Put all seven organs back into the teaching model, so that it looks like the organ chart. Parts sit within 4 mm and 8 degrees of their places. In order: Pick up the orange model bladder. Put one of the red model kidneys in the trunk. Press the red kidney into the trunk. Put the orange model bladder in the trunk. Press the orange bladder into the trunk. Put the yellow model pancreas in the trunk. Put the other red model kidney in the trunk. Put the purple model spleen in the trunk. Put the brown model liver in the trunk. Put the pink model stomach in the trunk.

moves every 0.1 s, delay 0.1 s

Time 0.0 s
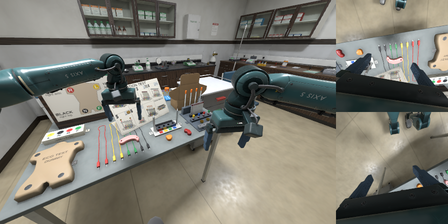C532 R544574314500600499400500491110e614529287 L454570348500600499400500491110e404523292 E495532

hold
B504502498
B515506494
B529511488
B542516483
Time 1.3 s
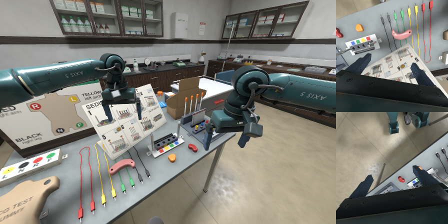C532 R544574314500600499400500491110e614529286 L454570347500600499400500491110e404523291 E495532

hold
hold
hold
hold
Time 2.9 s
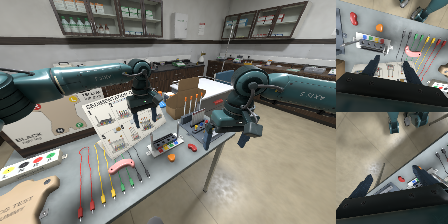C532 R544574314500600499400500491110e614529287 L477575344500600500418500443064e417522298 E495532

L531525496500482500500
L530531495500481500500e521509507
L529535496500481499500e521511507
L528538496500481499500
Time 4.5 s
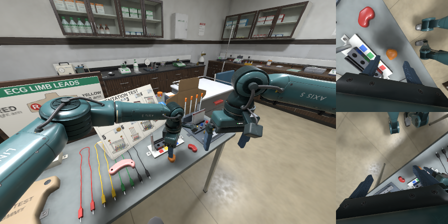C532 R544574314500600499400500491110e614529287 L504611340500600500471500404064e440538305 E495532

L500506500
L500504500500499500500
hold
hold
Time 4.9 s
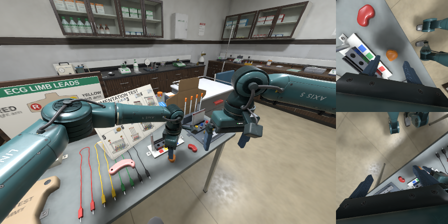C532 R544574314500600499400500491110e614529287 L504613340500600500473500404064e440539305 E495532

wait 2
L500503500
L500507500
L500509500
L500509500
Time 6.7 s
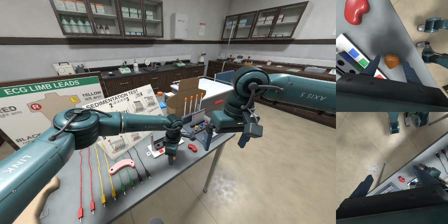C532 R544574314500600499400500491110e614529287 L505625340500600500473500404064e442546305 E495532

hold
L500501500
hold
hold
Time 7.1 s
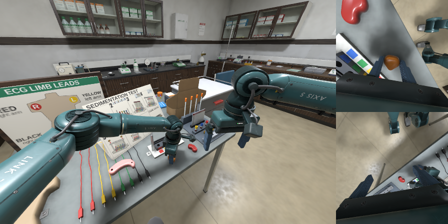C532 R544574314500600499400500491110e614529287 L505626340500600500473500404041e442547305 E495532

hold
L500499500
L500492500
L500484500
L500479500
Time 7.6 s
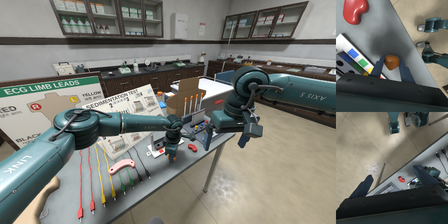C532 R544574314500600499400500491110e614529287 L505624340500600500473500404041e442546305 E495532

L500477500
L500476500
L499476499
L497477498
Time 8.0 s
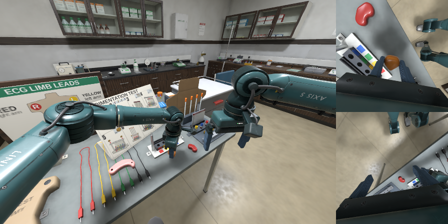C532 R544574314500600499400500491110e614529287 L504614340500600500473500404041e441541305 E495532

L494478496500499500500
L489480495500492500500
R500500501500501500460 L485481492500484499500e482483497
R499503504499506500460 L476481487500474499500e472479494
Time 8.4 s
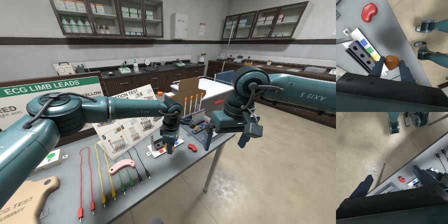C532 R544574314500600499400500491110e614529287 L501605338500600500481500402041e437535305 E495532

R498507508499513500460 L466481481500466500500
R496511513498523500460 L458481477499459500500
R495515518498531500463 L452480474499455500500
R495519523497538501500 L449480473499453500500
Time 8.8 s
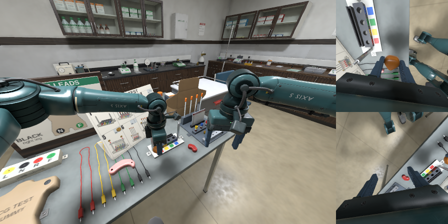C532 R543578318500600497401500515078e612530289 L486597330500600501532500405041e422526301 E495532

R494521526497543502500 L448479472499451500500
R493522528497546503500e491504510 L450480472499453500500e454480466
R492523529498547503500 L453481474500456500500e458482464
R493522529498547503500 L459484477499462500500e465488466
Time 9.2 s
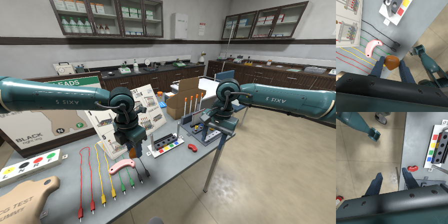C532 R540587329494600494430500571054e609532293 L465588319500600501585500447041e401518288 E495532

R493523530499547503500 L465486481499467500500
R493523530500547504500 L475490487499476500500
R493522530500546504500 L483493491499484501500
R493521529501545504500 L491497495499492501500
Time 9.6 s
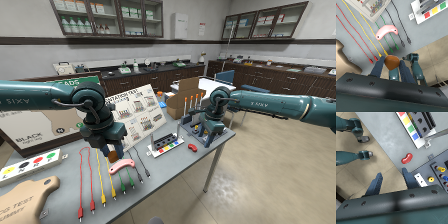C532 R537596341487599499491500600054e605536297 L452582311501600501599499487041e388514276 E495532

R494520527501544504500e492505507 L497499498500497500500
R496516521502538504500 L499500500
R497513515502530503500
R498510510501521501500
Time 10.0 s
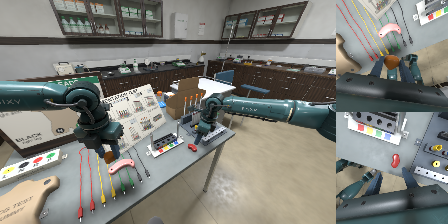C532 R535604352484598509548500588054e602538300 L450582311500600500600500492041e386514273 E495532

R499507507501514501500
R499507505501509501500
R499508504501506500500
R499508504500505500500
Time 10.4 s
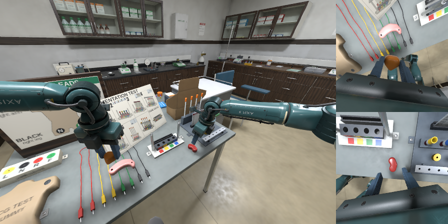C532 R534608355485598513564500577054e601540301 L450582311500600500600500492041e386514273 E495532

R500507504500505500500
R500507503501505500500
R500507502501505501500
R500507501500505501500
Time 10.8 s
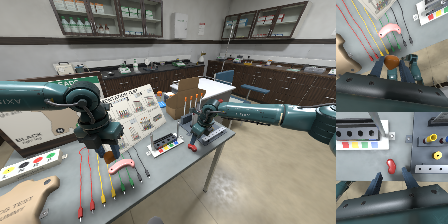C532 R534611356486598514570500572054e599541302 L450582311500600500600500492041e386514273 E495532

R500506501500505500500
R500504500
hold
hold
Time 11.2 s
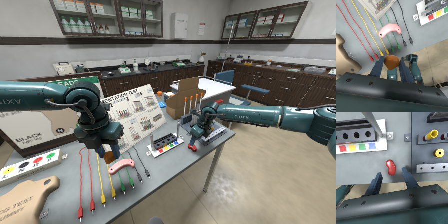C532 R534613356486598515573500568054e599542302 L450582311500600500600500492041e386514273 E495532

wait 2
R499504501
R498507501
R498510501
R498510501
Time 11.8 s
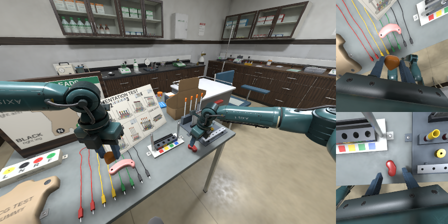C532 R534614356486598515573500568054e599543302 L450582311500600500600500492041e386514273 E495532

R499510501
R499509501501499500500
R499509501
R498509500
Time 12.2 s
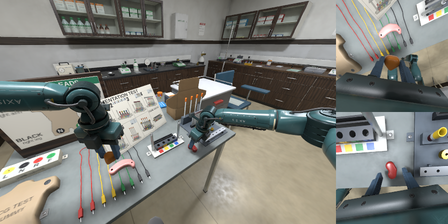C532 R533618357486598515573500568054e598545303 L450582311500600500600500492041e386514273 E495532

R499508501
R500507501
R500507500
R499507500
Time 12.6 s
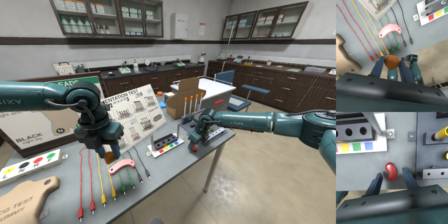C532 R533622357486598516573500569054e597547304 L450582311500600500600500492041e386514273 E495532

R500507500
R500507500500500500474
hold
hold
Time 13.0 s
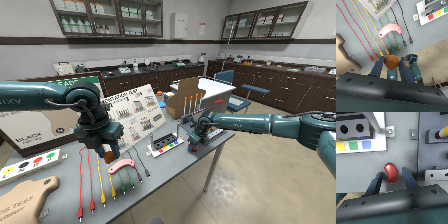C532 R533625357486598516573499569051e597548304 L450582311500600500600500492041e386514273 E495532

R500500500
hold
hold
R500499500
R500493500
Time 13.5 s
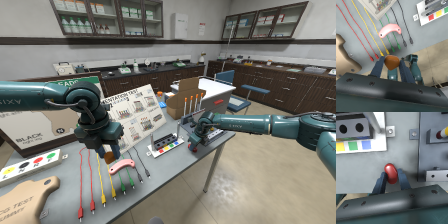C532 R533625357486598516573499569031e596548304 L450582311500600500600500492041e386514273 E495532

R500486500
R500480500e503488499
R500478500e502487499
R500477500
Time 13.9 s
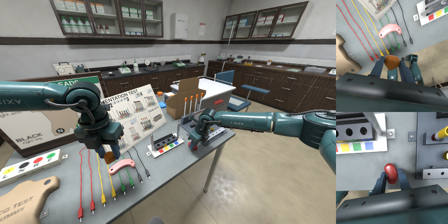C532 R533620357486598516573499569031e597545303 L450582311500600500600500492041e386514273 E495532

R500477499
R500478498
R500478496
R499479492499503500500
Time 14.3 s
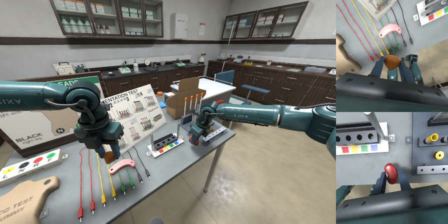C532 R533611357486598516573499569031e598541303 L450582311500600500600500492041e386514273 E495532

R498479489500508501500
R498479481500516501500
R498477474500524500500
R498477467500527500500
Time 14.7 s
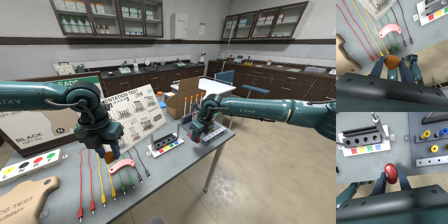C532 R532602352487598517581500559031e601537300 L450582311500600500600500492041e386514273 E495532

R498478463500528500500e505483493
R498478462499529500500e501482495
R497478462499530500500e501483496
R497479463499528500500e498485498
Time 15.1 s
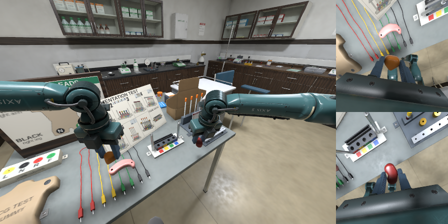C532 R531592337495598521598500522031e603530297 L450582311500600500600500492041e386514273 E495532

R497480465499526500500e496485499
R498484472499521500500
R498489480500515500500
R499494489500508500500
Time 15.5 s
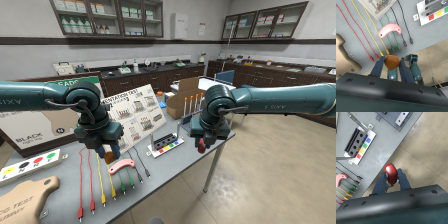C532 R531584323503598521599500485031e603524296 L450582311500600500600500492041e386514274 E495532

hold
hold
hold
E507501
E527504
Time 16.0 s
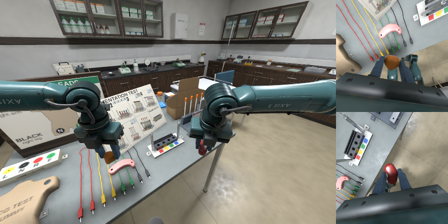C532 R530582320505598521598500478031e602523296 L450582311500600500600500492041e386514273 E495532

E557509
E591514
E621518
E642521
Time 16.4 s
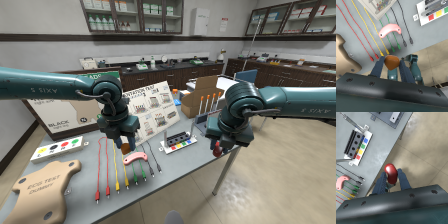C533 R547581312509598520592500461031e613522276 L467581318500600500596500474041e396513294 E505533

E651522
E650522
E636520
E612517
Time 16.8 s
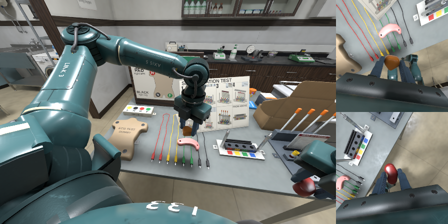C538 R587580270518598511552500415031e620520202 L524579321500600500564500423041e453511341 E541538

E579512
hold
hold
hold
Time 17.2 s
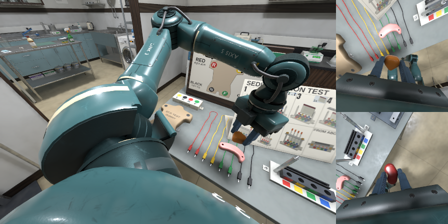C542 R596578233521598503515500401031e600519158 L558578304500600500528500404041e500510351 E564542

hold
hold
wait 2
E496500
E478500
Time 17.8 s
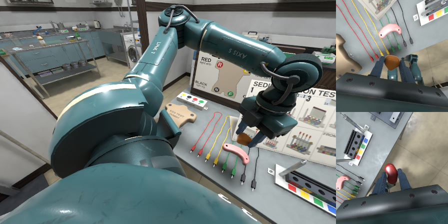C542 R596578231521598503513500401031e598519155 L560578303500600500526500404041e503510351 E565542

E448500
E414500
E383500
E363500
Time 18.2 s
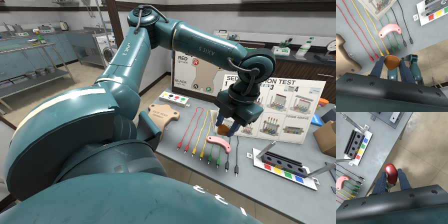C542 R593578253520598507535500406031e613519180 L542578315500600500548500412041e475510349 E552542

E353500
E356500
E372500
E398500
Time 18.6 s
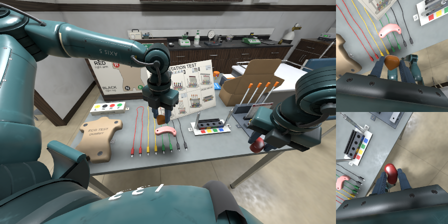C542 R563578302512598518582500443031e620519254 L485578324500600500589500455041e412510314 E517542

E434500
hold
hold
hold
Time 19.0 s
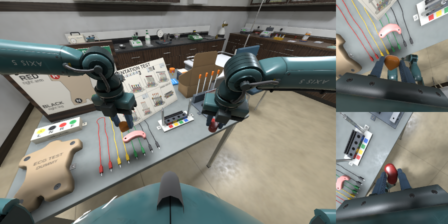C542 R539578318507598520595500469031e608519288 L459578316500600500598500482041e391510286 E500542

hold
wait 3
B497501497
B492504489
B484509478
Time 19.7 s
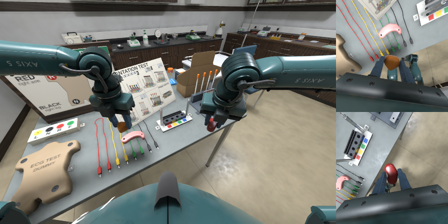C542 R538578318507598520595500470031e608519288 L458578316500600500599500483041e390510285 E500542

B477515468
B470519458
B464523450
B459527441
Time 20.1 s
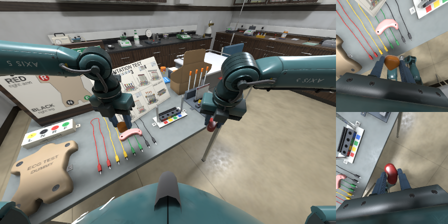C542 R539578318507598520595500470031e608519288 L458578316500600500599500483041e391510285 E500542

B455531434
B451534428
B447536425
B444538420
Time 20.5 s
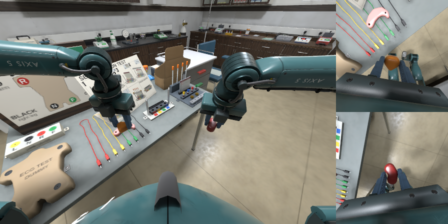C542 R538578318506598520595500470031e608519288 L458578316500600500599500483041e390510285 E500542

B444539419
B444539417
B444539418
B445538420
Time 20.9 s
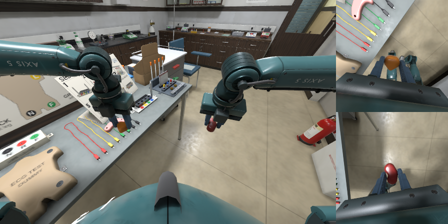C542 R538578318506598520595500470031e608519288 L458578316500600500599500483041e390510285 E500542

B448536424
B451533429
B455531434
B459528440
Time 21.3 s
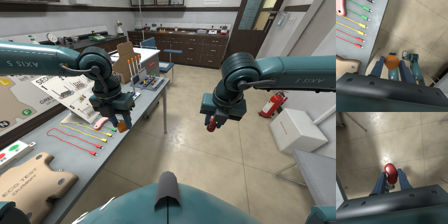C542 R538578318506598521595500470031e608519288 L458578316500600500599500483041e391510285 E500542

L500500500 B464523449
B470518458
B477514468
B484510477
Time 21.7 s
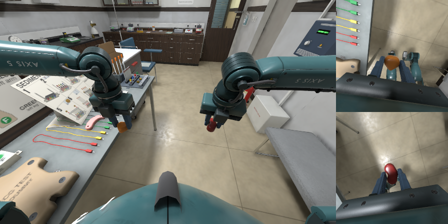C542 R539578318507598521595500470031e608519289 L458578316500600500599500483041e391510285 E500542

B492505488
B496502495
B494503495
B487506489
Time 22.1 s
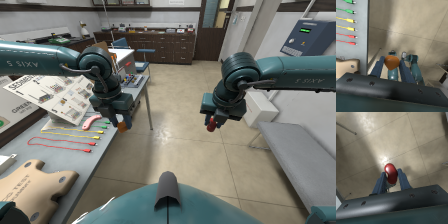C542 R539578318507598521595500470031e608519288 L458578316500600500599500483041e391510285 E500542

B480510482
B472514476
B466517470
B460520465
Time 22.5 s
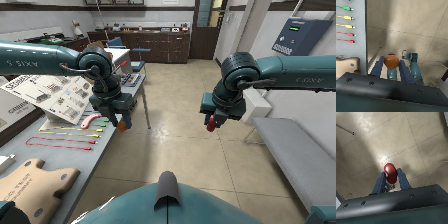C542 R538578318507598520595500470031e608519288 L458578316500600500599500483041e390510285 E500542

B455523460
B451526456
B447528453
B443530449
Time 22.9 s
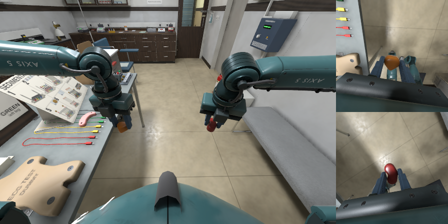C542 R538578318506598520595500470031e608519288 L458578316500600500599500483041e390510285 E500542

B440532446
B437534443
B436535442
B435535441
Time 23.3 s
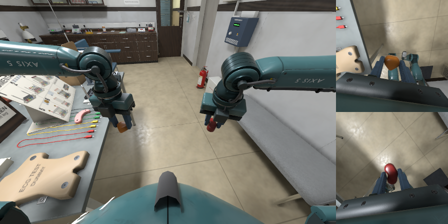C542 R538578318506598520595500470031e608519288 L458578316500600500599500483041e390510285 E500542

B436535442
B436535443
B438533444
B439532445
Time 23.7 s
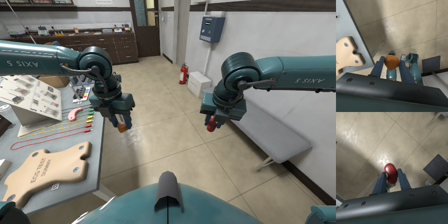C542 R538578318506598521595500470031e608519289 L458578316500600500599500483041e390510285 E500542

B442531448
B446529452
B450526455
B454524459
